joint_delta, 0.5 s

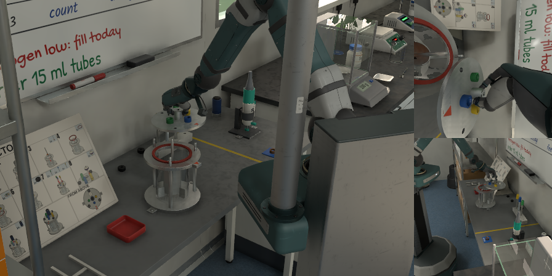R joints -22 32 114 -16 -54, 626 212 254, 55 -30 -78, 47 88 -1, 10, tips 14 29 124, 17 64 125, 6 45 63. Torso joints 747. Base. Camera -896 620 956, 85 -28 -45, -30 -95 2

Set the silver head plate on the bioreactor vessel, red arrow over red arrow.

R419425631451508490t501522492i502480492m500500500 B500500500
